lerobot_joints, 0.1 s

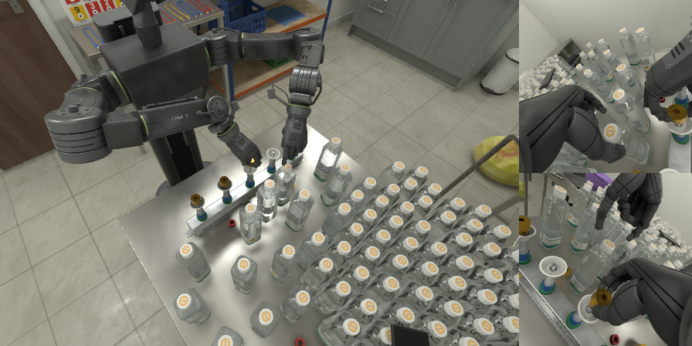R joints 115 19 -108 118 67 -62 97, 448 59 192, -4 13 -99, 97 25 0, 19, tips 12 24 104, 20 55 105, 5 56 105, -9 35 47, -18 35 43. L joints 98 51 -84 105 96 -63 16, 523 122 249, -9 -11 -99, -75 66 0, 36, tips 13 -6 104, 12 -73 105, 5 -37 63, -8 -34 55, -18 -32 50. Torso joints 688. Base. Camera 831 -242 823, -43 38 -82, 64 77 3
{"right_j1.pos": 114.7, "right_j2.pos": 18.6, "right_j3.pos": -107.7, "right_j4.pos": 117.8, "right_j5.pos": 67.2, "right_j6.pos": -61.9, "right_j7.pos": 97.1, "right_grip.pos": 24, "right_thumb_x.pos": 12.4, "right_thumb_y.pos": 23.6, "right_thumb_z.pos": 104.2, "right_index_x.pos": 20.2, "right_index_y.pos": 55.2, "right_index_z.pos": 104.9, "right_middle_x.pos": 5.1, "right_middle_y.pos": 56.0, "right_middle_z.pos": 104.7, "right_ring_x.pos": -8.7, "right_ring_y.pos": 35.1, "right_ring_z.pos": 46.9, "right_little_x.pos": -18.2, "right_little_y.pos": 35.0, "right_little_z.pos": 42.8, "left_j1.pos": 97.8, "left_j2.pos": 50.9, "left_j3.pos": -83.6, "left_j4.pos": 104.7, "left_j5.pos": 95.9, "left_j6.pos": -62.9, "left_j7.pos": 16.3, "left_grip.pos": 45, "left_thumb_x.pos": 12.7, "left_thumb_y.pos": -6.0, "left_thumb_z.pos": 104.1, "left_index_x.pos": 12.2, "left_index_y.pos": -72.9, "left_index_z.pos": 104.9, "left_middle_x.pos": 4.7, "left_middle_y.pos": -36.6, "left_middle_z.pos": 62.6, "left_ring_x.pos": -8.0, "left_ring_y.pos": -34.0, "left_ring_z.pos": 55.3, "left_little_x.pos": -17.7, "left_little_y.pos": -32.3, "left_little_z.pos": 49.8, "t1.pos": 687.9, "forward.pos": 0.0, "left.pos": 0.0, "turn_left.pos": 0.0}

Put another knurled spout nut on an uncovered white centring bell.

{"right_j1.pos": 114.7, "right_j2.pos": 18.6, "right_j3.pos": -107.6, "right_j4.pos": 117.7, "right_j5.pos": 67.3, "right_j6.pos": -61.8, "right_j7.pos": 97.0, "right_grip.pos": 6, "right_thumb_x.pos": 13.7, "right_thumb_y.pos": 40.2, "right_thumb_z.pos": 99.3, "right_index_x.pos": 18.8, "right_index_y.pos": 46.7, "right_index_z.pos": 102.3, "right_middle_x.pos": 5.0, "right_middle_y.pos": 48.1, "right_middle_z.pos": 101.6, "right_ring_x.pos": -8.9, "right_ring_y.pos": 35.3, "right_ring_z.pos": 46.7, "right_little_x.pos": -17.9, "right_little_y.pos": 35.0, "right_little_z.pos": 42.7, "left_j1.pos": 97.8, "left_j2.pos": 50.9, "left_j3.pos": -83.6, "left_j4.pos": 104.7, "left_j5.pos": 95.9, "left_j6.pos": -62.9, "left_j7.pos": 16.3, "left_grip.pos": 45, "left_thumb_x.pos": 12.7, "left_thumb_y.pos": -5.1, "left_thumb_z.pos": 104.8, "left_index_x.pos": 12.3, "left_index_y.pos": -73.1, "left_index_z.pos": 104.9, "left_middle_x.pos": 4.7, "left_middle_y.pos": -36.6, "left_middle_z.pos": 62.7, "left_ring_x.pos": -8.9, "left_ring_y.pos": -34.0, "left_ring_z.pos": 55.7, "left_little_x.pos": -17.3, "left_little_y.pos": -32.4, "left_little_z.pos": 49.2, "t1.pos": 687.9, "forward.pos": 0.0, "left.pos": -0.1, "turn_left.pos": 0.0}
